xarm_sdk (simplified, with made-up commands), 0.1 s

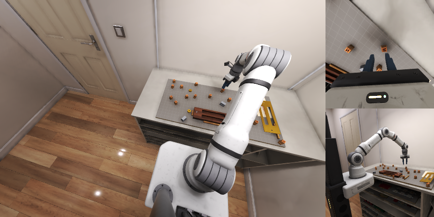R 707 -153 946, -1 0 -100, 71 -70 0, 32. Base. Camera -8 167 1574, 52 14 -84, 26 -97 0
arm.set_servo_cartesian([706.9, -153.2, 945.6, -179.8, 0.3, 45.5])
arm.set_gripper_position(245)
base.move(0.0, 0.0, 0.0)

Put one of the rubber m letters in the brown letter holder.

arm.set_servo_cartesian([722.2, -159.5, 923.3, -180.5, 0.2, 48.0])
base.move(0.1, 0.0, 0.0)
